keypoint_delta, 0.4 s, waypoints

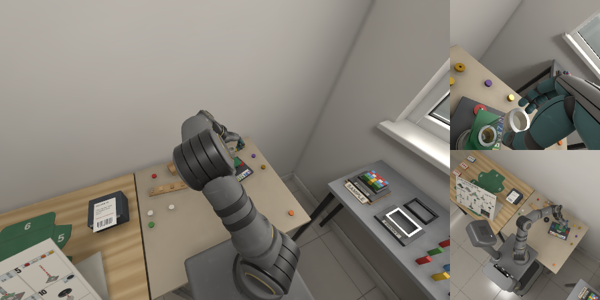R 30 576 531, 3 100 3, 96 -3 28, 39, tips 13 13 104, 18 65 106, 3 65 105. Base. Camera 750, 0 74 67, 100 0 0

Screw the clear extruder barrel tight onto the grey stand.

R503501499526500456456500543t500499500i500501500m500500500 B500500500
